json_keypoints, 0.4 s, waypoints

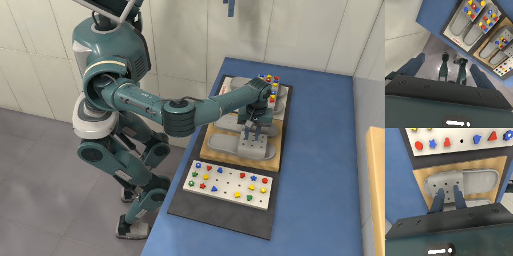R 508 -299 123, 0 0 -100, -97 24 0, 23. L 485 167 383, 0 0 -100, 0 -100 0, 110. Base. Camera 242 -1096 971, 5 71 -70, 100 -9 -1
{"right": {"points": [508.5, -298.7, 242.8, 529.3, -303.9, 122.8, 487.6, -293.5, 122.8]}, "left": {"points": [485.3, 167.7, 503.4, 485.3, 102.5, 383.5, 485.1, 232.5, 383.2]}, "base": [0.0, 0.0, 0.000]}

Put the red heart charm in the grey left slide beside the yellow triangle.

{"right": {"points": [475.1, -373.4, 209.1, 495.8, -376.1, 89.0, 453.2, -370.3, 89.3]}, "left": {"points": [485.3, 167.8, 502.8, 485.4, 102.6, 382.9, 485.2, 232.6, 382.8]}, "base": [0.1, 0.1, 0.001]}
